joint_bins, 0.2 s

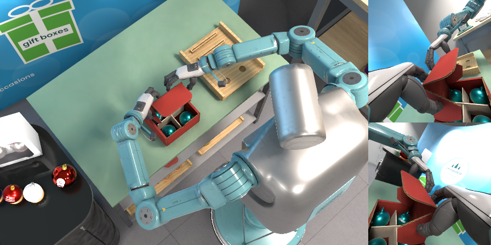R joints 71 19 -80 92 55 -31 22, 506 113 194, 6 42 -90, 53 75 39, 57, tips 15 10 124, 24 83 125, 7 83 125. L joints 27 48 -16 102 92 -58 -33, 500 224 195, 11 -41 -91, -62 69 -38, 57, tips 15 -10 124, 21 -82 125, 4 -82 125. Torso joints 294. Base. Camera -113 542 1736, 30 -22 -93, -60 -80 0

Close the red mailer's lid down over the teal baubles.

114 136 128 139 109 145 124 144 128 128 128 128 128 128 128 128 128 105 126 142 132 145 136 94 144 128 128 128 128 128 128 128 128 128 128 128 128 128
